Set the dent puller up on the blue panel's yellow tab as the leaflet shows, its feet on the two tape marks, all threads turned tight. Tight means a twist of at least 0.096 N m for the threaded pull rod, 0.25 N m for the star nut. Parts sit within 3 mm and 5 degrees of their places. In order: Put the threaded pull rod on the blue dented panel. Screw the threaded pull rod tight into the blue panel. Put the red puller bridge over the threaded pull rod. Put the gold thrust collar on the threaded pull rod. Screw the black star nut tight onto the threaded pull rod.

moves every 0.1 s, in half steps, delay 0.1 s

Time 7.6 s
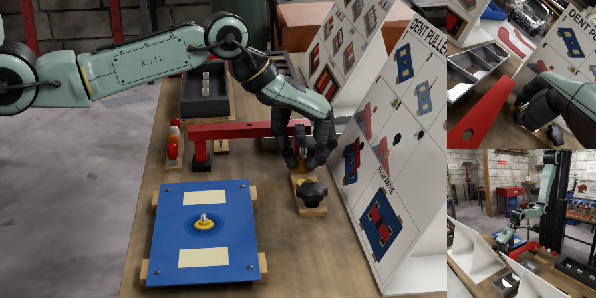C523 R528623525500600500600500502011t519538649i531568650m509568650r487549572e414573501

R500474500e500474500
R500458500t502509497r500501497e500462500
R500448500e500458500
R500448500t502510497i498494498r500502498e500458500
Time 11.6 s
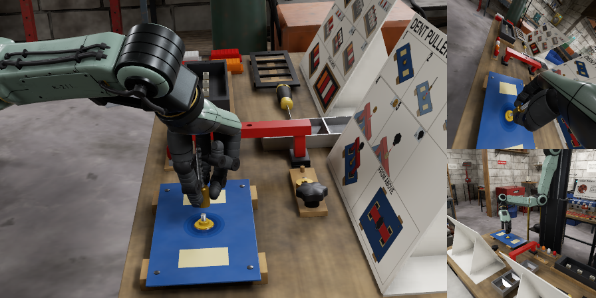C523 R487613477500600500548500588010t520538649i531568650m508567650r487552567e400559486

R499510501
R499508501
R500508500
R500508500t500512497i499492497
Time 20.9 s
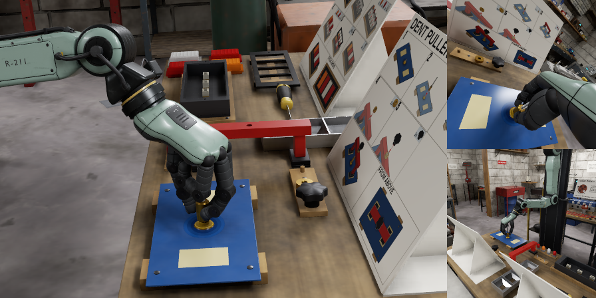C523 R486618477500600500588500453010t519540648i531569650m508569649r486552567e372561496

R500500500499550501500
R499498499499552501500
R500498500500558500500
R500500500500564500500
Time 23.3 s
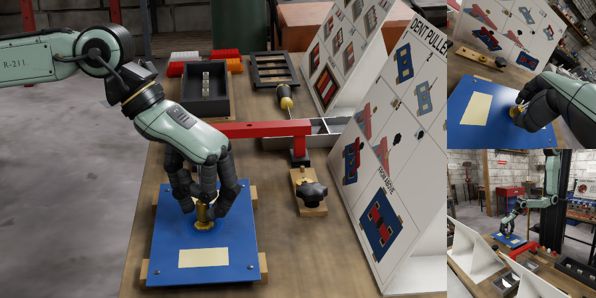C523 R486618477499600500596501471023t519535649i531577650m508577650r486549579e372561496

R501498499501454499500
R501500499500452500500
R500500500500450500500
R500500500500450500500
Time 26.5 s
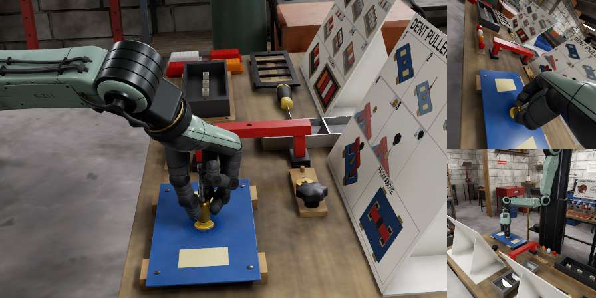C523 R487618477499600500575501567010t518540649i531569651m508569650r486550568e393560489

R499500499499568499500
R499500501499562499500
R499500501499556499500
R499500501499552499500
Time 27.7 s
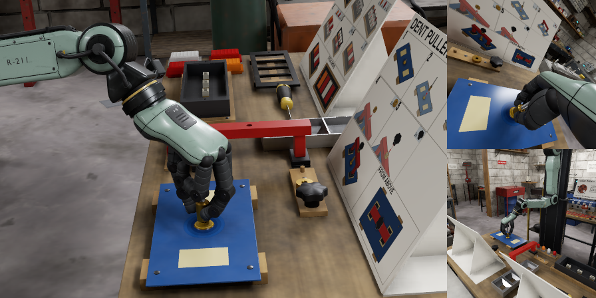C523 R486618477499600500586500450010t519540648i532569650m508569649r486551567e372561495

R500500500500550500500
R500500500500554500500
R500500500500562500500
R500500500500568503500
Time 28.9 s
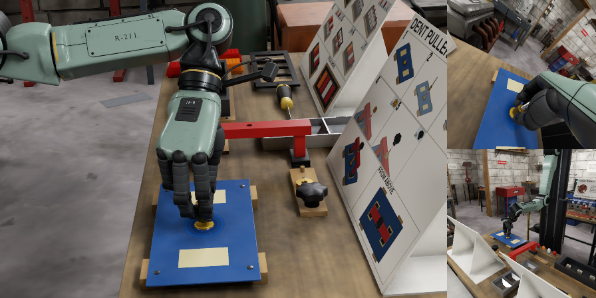C523 R487618477499600500483500401013t519538649i532570650m508570650r486552567e402559497

R497500500500412500500t500497500i500504500m500504500
R500500500501416499500t500494500i500508499m500506500r500498504
R503500500501422499500t500495500i499508499r500499506
R501500499501428499500t500499500i499504500r500499506
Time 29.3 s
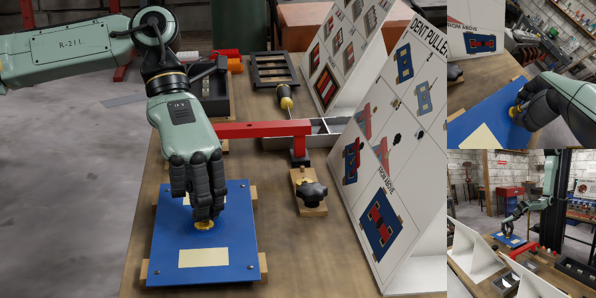C523 R486618477498600500539500408023t519534649i532576650m508575650r486551570e387561495

R499500499500434497500t500502500i499500500m500501500r500499507
R499500501500442497500
R499500501501446499500r500498505
R501500499501448499500
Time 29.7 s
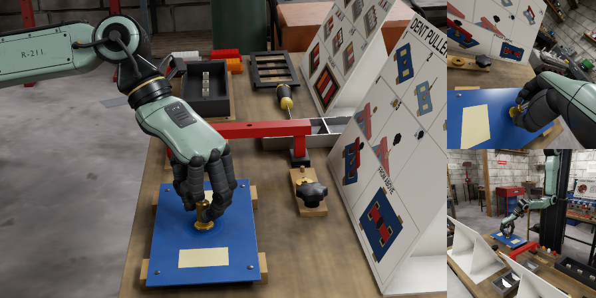C523 R486618477498600499581501441023t519535649i531578650m508577650r486549578e374561495

R501500499501450499500i500499500
R500500500501452499500
R500500500501454499500
R500498500501454499500
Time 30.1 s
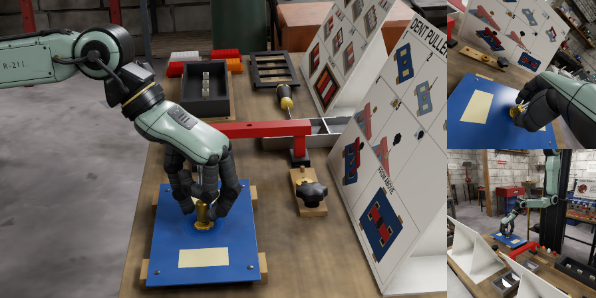C523 R486618477499600499596501471023t519535649i531577650m508577650r486548580e372561496

R500498500501454499500
R501500499501452499500
R501502499500450500500
R501500499500450500500
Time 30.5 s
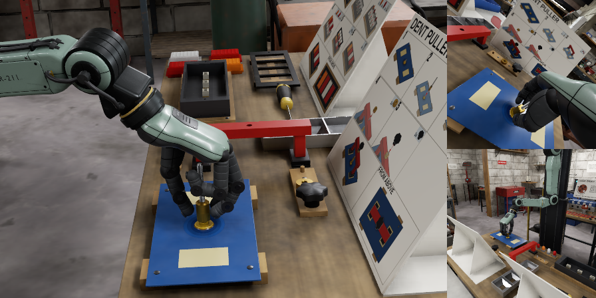C523 R486618477500600499599500512023t519535649i531577650m508577650r486548580e376561497

R500500500501446501500
R500500500501440501500
R501500499501436501500
R501500499501430501500
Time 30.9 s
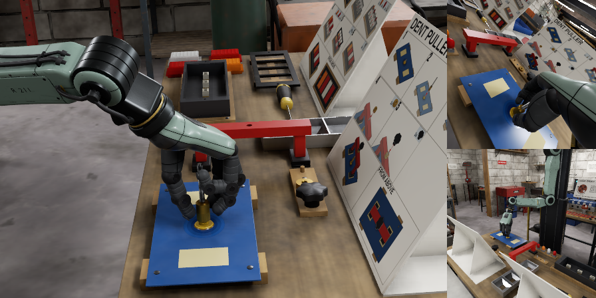C523 R486618477500600500584500555023t519535649i531577650m508577650r486548580e386561493

R500500500500422503500
R500500500500418503500
R501500499500412503500
R500500500500406503500t500502500i500499500m500499500
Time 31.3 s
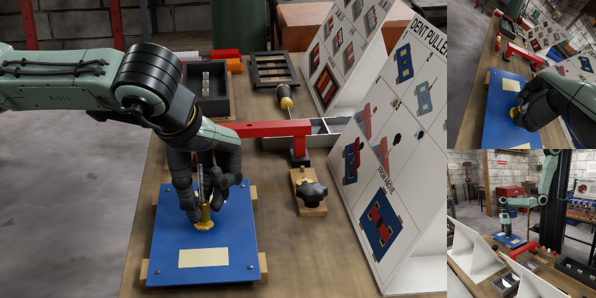C523 R486618477501600499543500590023t519535649i531577650m508577650r486548580e398559486

R500500500500404503500t500505500i500495500m500495500
R501498501500406503500t500505500
R501498501500438503500t500505500i500495500m500495500
R500498500500476503500t500500499i500495500m500495500
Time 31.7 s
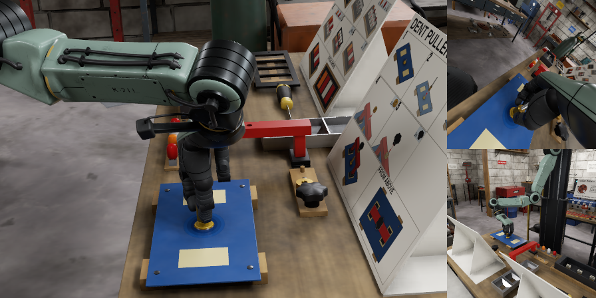C523 R487618477501600500475500597015t519538649i531573650m508572650r486548580e418553480

Ri500495500m500495500
Rt500503500i499499500m500499500
Rt501509499i499499499m500499499r500501499
Rt501513497i499497498m500497498r500500496
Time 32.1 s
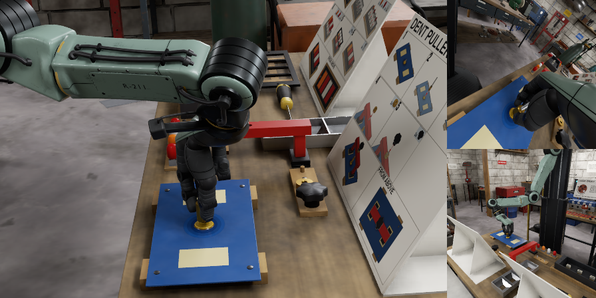C523 R487618477500600500470500595013t519539649i531570650m508570650r486548579e421552479

R500502500499504501500t501513496i499496498
R499502501499532501500i499495498m499495497r500500496
R497500503500568500500i499494498r500500497
R496500502499588499500t501512496m499494497r500500497
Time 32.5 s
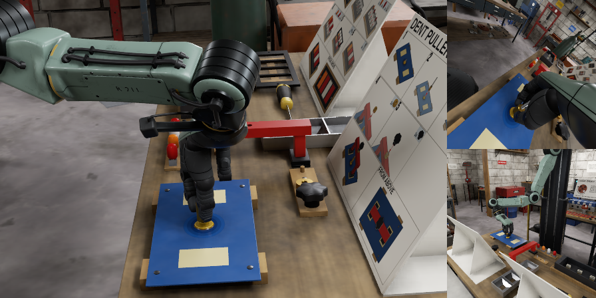C523 R487618477499600499496500600011t519540649i531570650m508570649r486548574e415555480

R499500501499596499500t502513496m500495498r500501497
R499500501500594497500r500501497
R499500501500590497500
R499500501500584497500r500501497
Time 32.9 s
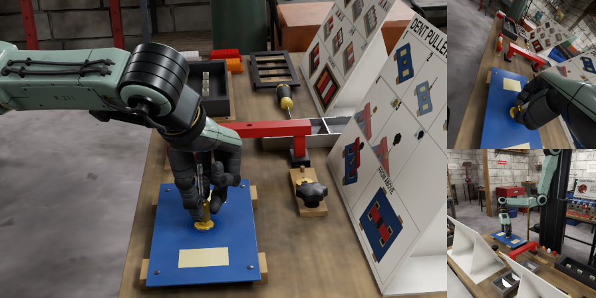C523 R487618476499600499555501583010t518541648i531570650m508570649r486549571e400559485

R499500501500576497500
R499500501499570499500
R500500503499566499500t503512497r500501498
R500500500499560499500
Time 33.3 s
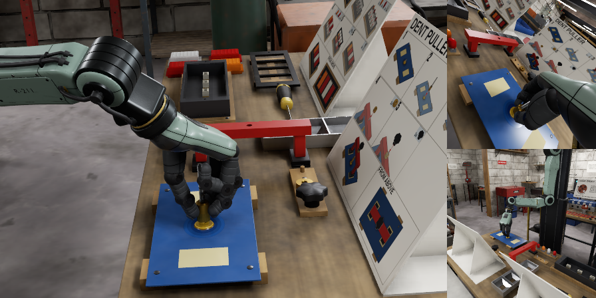C523 R486618477499600500594501534010t519541648i531570650m508570649r486550568e381561495

R500500500499554499500
R501500501499552499500
R501500501499550499500
R500500500499548499500
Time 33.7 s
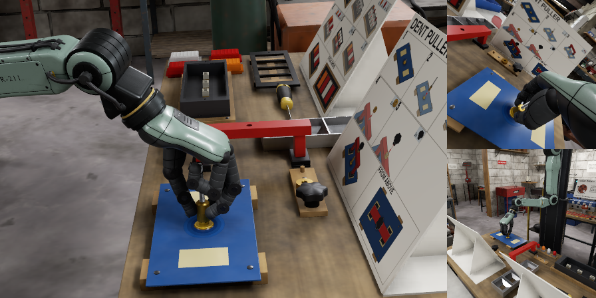C523 R486618477499600500600501499010t519541649i531570650m508569649r486551567e375561497

R500500500499546499500
R500500500499546499500
R500500500500546500500
R500500500500548500500
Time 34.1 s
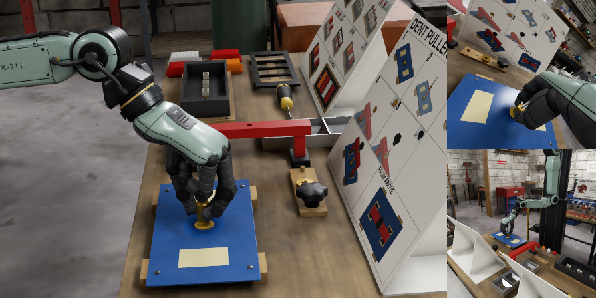C523 R486618477499600500591501459010t519541649i531571650m508569649r486551567e372561496

R501500501499550499500
R500500500499550499500
R501500499500550500500
R501500499500558503500
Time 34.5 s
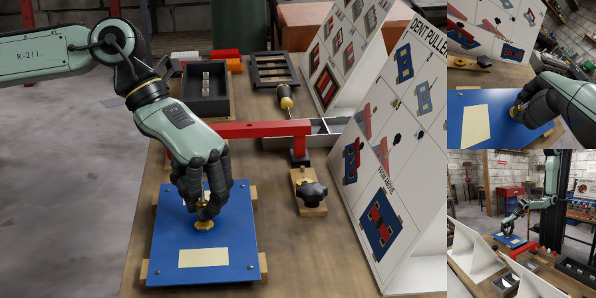C523 R486618477500600500569500427010t520541649i531570650m508569649r486551567e376561494

R500500500500564503500
R501500499500568500500
R501500499500576500500
R500500500500584503500m500497498r500501500
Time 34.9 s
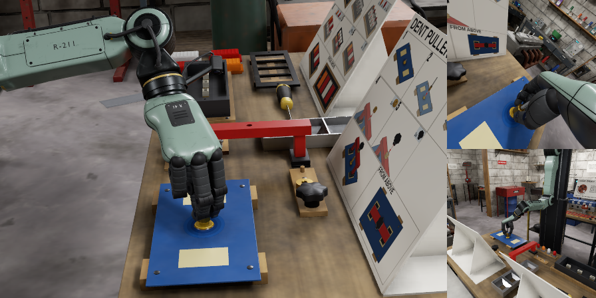C523 R486618477501600500522500402010t520541649i531570650m508569649r486551567e389561495

R501500499500588503500t501506498i499497499m500498499
R501500499500592503500t500499500i500500499m500499500r500499500
R499498499500556503500i500501500m500501500r500499500
R499500499502482504500
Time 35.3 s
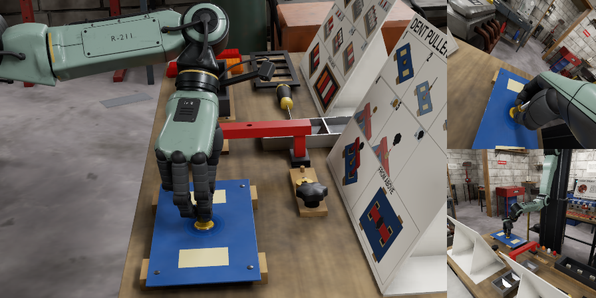C523 R486618477500600499464499407013t519538649i531571649m508569649r486551567e407558498

R499500499503428503500t501500500i500502501m500501500
R497500500503412500500t501499500i500502500m500502500
R497500500501412499500t500496500i500505500m500506500r500500501
R500500500500418500500r500498506
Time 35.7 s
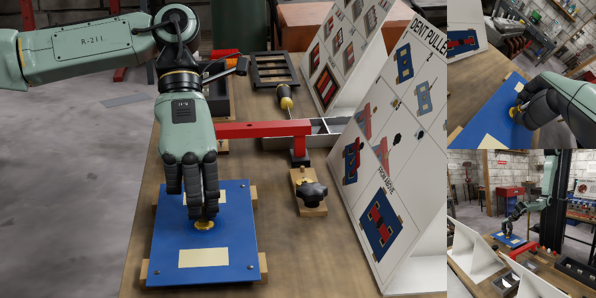C523 R486618477499600500524500403017t520537649i531574650m508572649r486551567e390561495

R501502499500426500500r500497508
R500502500501430499500t500500499r500498508
R499500501501438496500m500501501r500500506
R499498501500444497500r500500504
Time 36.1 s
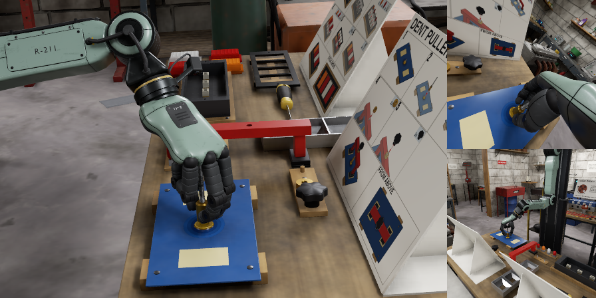C523 R486618477499600499570500428023t520535648i531577650m508576649r486548577e376561494

R500500500501446499500r500500503
R500502500501448499500
R501500499501452499500t500500501
R500500500501454499500
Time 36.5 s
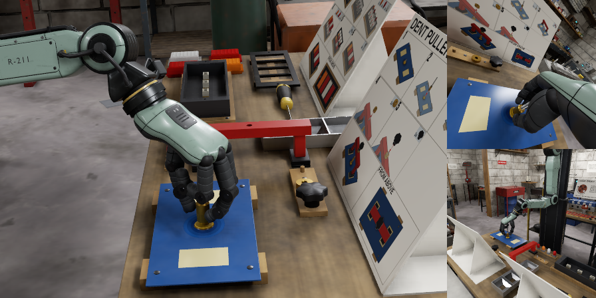C523 R486618477499600499592500461023t520535648i531577650m508577650r486548580e372561496

R500500500501454499500
R500500500501454499500
R501500499500452500500
R500500500501450501500
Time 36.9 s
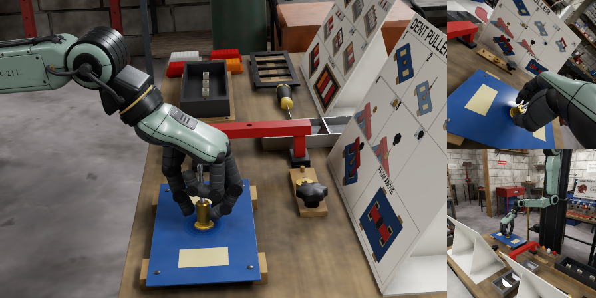C523 R486618477500600499600500497023t520535649i531577650m508577650r486548580e374561497

R500500500501450501500
R501500499500450500500
R499500499500444500500
R501498499501438501500
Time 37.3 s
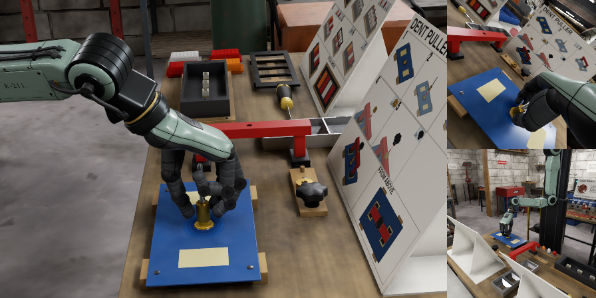C523 R486618477500600499593500537023t520535649i531577650m508577650r486548580e381561495

R501500499501434501500
R501500499501428501500
R500500500500420503500
R500500500500414503500
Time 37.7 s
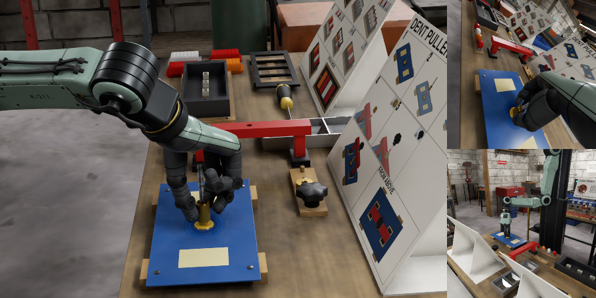C523 R486618477501600499559500581023t520535649i531577650m508577650r486548580e396560488

R500500500500408503500
R500500500500406503500t500504500i499498500m500497500
R501500501500404503500t500506500i499495500m500495500
R501498501500416503500t500506500m500495500
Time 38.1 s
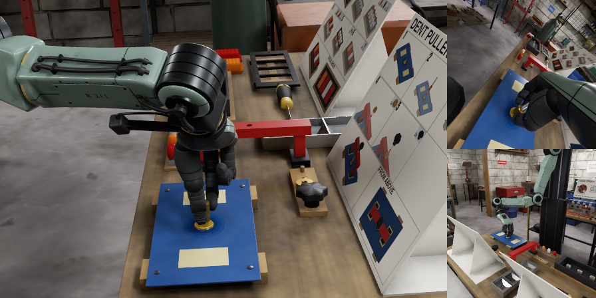C523 R487618477501600500490500600018t520538649i531575650m508575650r486548580e415555480

R500498500500454503500t500501500i500495500m500494500
R499498501499486504500i500495500m500494500
Ri501500500m500494500
Rt500508498i500499499m500499499
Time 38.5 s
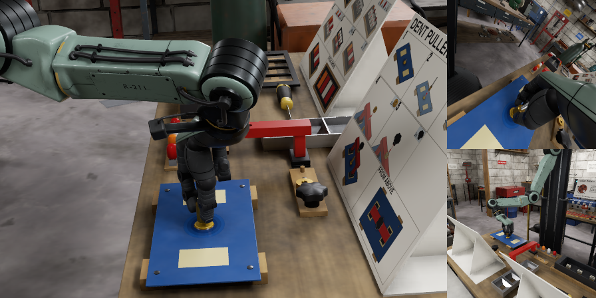C523 R487618477500600500470500595013t520537650i531570650m508569651r486548580e421552480

Rt501514496i499497498m500498497r500501497
Rt502518495i499495498m500496497r500500496
R500500500500512500500m500495497
R499500501500548500500t501514496r500500497
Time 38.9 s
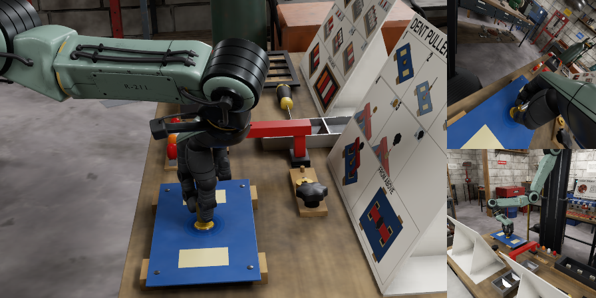C523 R487618477499600500471500596011t520540649i531570649m508570650r486548576e421552479

R499500501499580499500r500500497
R496500502499592499500r500500497
R497500503500594497500r500501497
R499500501500592497500t503513496r500501497
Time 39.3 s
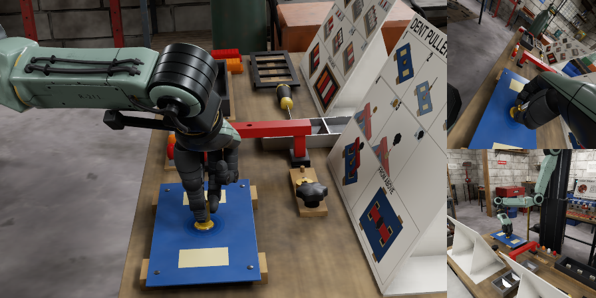C523 R487618476499600499539501592010t519541649i531570649m508570649r486549572e403558484

R499500501499588499500
R499500501499582499500i499495499r500501497
R499500501500574497500
R499500501500568497500
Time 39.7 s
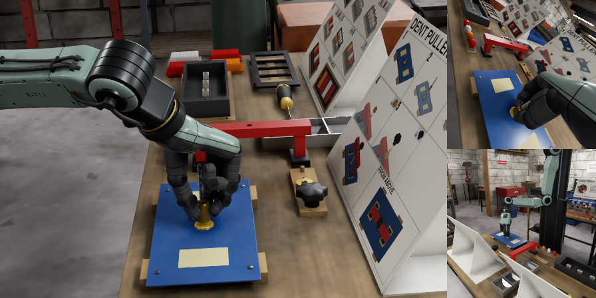C523 R486618476499600500585501552010t519541649i531570650m508570649r486550569e386561493

R500500503499562499500r500502498
R500500503499556499500
R501500501499552499500
R500500500499550499500
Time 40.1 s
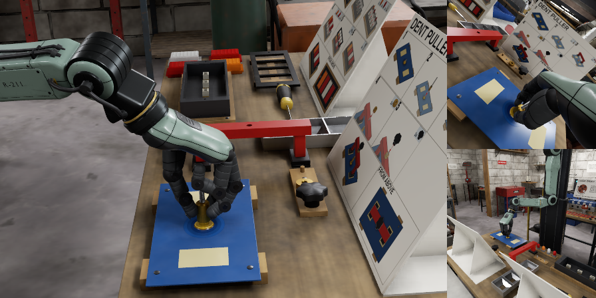C523 R486618477499600500599501510010t519541649i531570650m508570649r486552567e376561496

R500500500499550499500
R501500501499548499500
R501500501497548500500
R500500500499546501500
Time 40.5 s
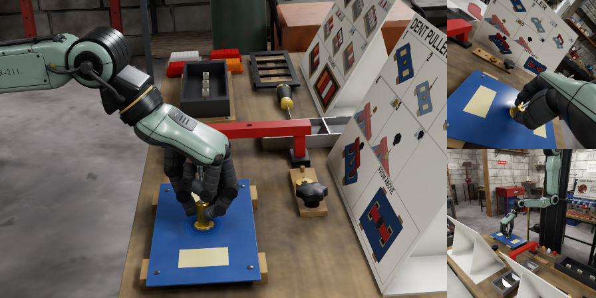C523 R486618477500600500597500477010t519541649i531570650m508570649r486552567e372561497

R500500500500546500500
R500500500499548499500t503513496i498494498
R500500500497550500500
R500500500499550501500
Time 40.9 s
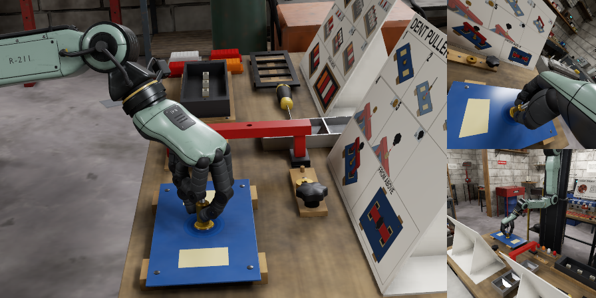C523 R486618477500600500579500439010t520541649i531571650m508570649r486552567e373561495

R500500500500552500500
R501500499500560500500
R500500500501566501500
R500500500500572503500
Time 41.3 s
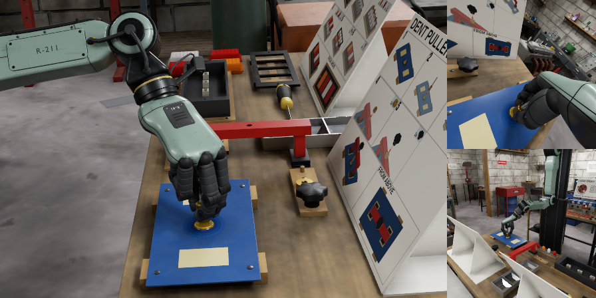C523 R486618477501600500550500413010t520541649i531571650m508569649r486552567e380561494

R501500499500580503500
R501500499500586503500t501510497i499495498m500497499
R500500500500588503500t500504499i500498499m500499499
R500500500500586503500t501500500i500501500m500501500
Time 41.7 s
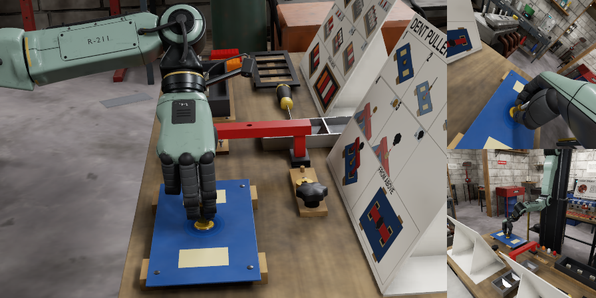C523 R486618477500600500481500402011t520540649i531571650m508569649r486552567e402559497

R500498497500528503500t500499500
R500498497501456501500i500501500m500501500
R497500500503420500500t501500500i500502500m500501500
R496500502500412500500t501498499i500504500m500503500
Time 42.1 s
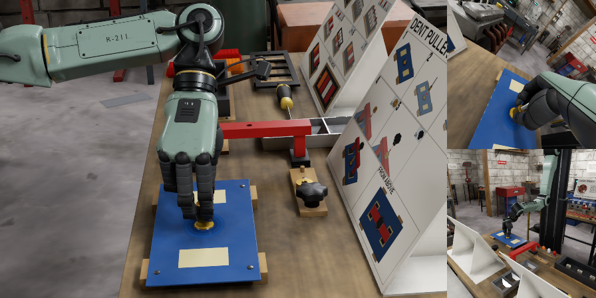C523 R486618477499600500496500400015t521538649i531572650m508571649r486552567e398560497

R499500499500414500500t500496499i500505500m500506500r500498504
R501502499501422499500t499497499i500504500r500497507
R503502500501430499500t499498500i500502500r500497508
R500500500501434499500r500499507
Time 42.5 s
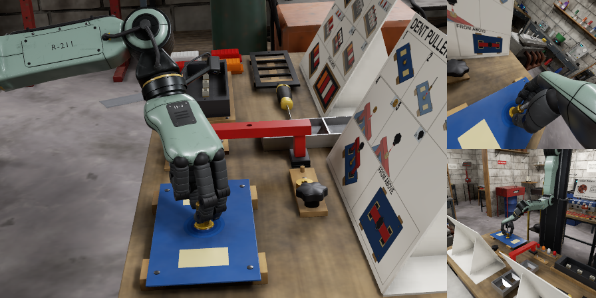C523 R486618477498600500553501415023t520535648i531577650m508577649r486549574e382561494

R499500501500438497500r500499505
R499500501500446497500t499501500r500500504
R500500500501450499500
R501500499501450499500
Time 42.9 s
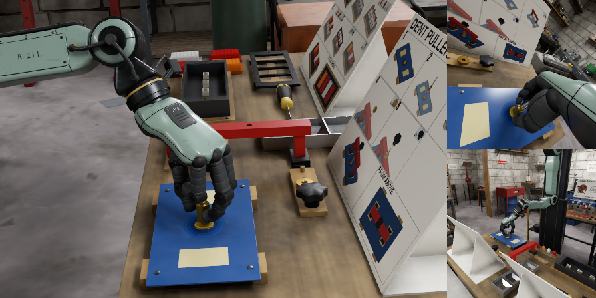C523 R486618477499600499581501441023t520535648i531577650m508577649r486548579e375561495

R501500499501450499500
R500500500501452499500
R500500500501454499500
R499500499501454499500
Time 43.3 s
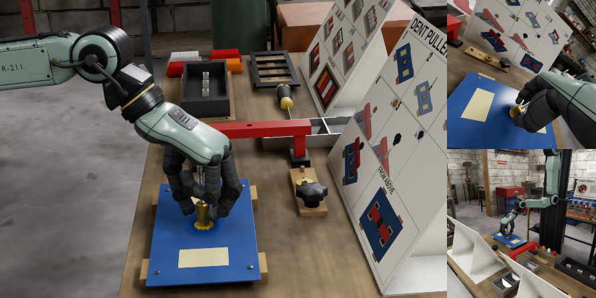C523 R486618477499600499598501480023t519535648i531577650m508577649r486549579e372561497

R500500500500452500500
R501500499500452500500
R501498499501450501500
R500498500501448501500
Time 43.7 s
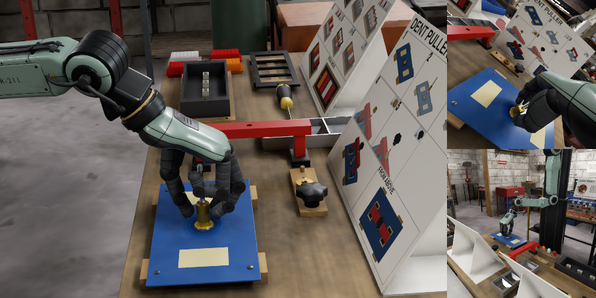C523 R486618477500600499598500518023t519535648i531577650m508577649r486549579e377561496

R500500500500448500500
R501500499500442500500
R501500499501434501500
R500500500501428501500
